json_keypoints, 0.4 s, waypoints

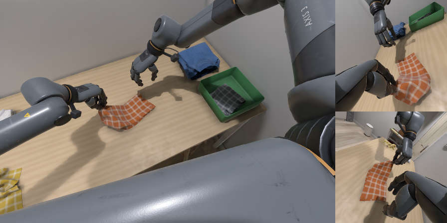R 542 -41 140, 1 -3 -100, -9 100 -3, 38, tips 17 19 123, 26 74 124, 6 74 125, -15 74 121. L 478 165 123, -3 2 -100, -72 70 4, 0, tips 17 -40 124, 24 -55 124, 6 -53 126, -13 -48 121. Base. Camera 111 -17 663, 44 -12 -89, -26 -96 0
{"right": {"points": [541.4, -37.2, 259.5, 544.8, -70.2, 140.5, 539.4, -12.3, 138.6], "thumb": [17.1, 19.2, 123.3], "index": [26.0, 73.9, 124.3], "middle": [5.6, 73.8, 124.7], "ring": [-15.0, 74.2, 120.9]}, "left": {"points": [481.3, 161.9, 243.0, 470.6, 171.9, 123.5, 484.9, 157.9, 122.7], "thumb": [17.1, -40.0, 124.0], "index": [24.3, -55.5, 124.1], "middle": [5.6, -52.9, 125.8], "ring": [-12.6, -47.6, 121.1]}, "base": [0.0, 0.0, 0.000]}

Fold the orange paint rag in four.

{"right": {"points": [557.2, -8.7, 231.1, 567.3, -39.5, 111.9, 549.8, 16.0, 110.3], "thumb": [17.2, 19.3, 123.3], "index": [26.0, 74.2, 124.9], "middle": [5.6, 73.9, 124.7], "ring": [-14.7, 74.5, 120.5]}, "left": {"points": [489.9, 190.9, 210.1, 481.3, 198.6, 90.2, 496.6, 185.7, 90.0], "thumb": [20.4, -67.5, 111.3], "index": [23.5, -41.9, 118.6], "middle": [5.6, -42.4, 120.4], "ring": [-13.1, -48.2, 121.0]}}
